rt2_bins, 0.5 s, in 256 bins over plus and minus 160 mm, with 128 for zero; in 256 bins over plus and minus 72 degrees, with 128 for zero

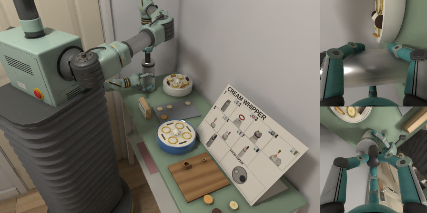R 585 -85 278, 0 0 -100, -93 37 0, 24, tips 0 -20 146, 17 9 146, -17 11 146. L 598 -97 88, 86 -50 -10, -33 -40 -86, 77, tips 0 42 145, 30 -12 144, -55 -36 146. Base. Camera -393 -762 813, 67 40 -62, 52 -85 1

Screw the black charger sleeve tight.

0 128 129 128 128 128 29 239 128 128 128 128 128 128 128 128 128 128 128 128 128 128 128 143 128 128 128 128 128 128 128 128 128 128 128 128
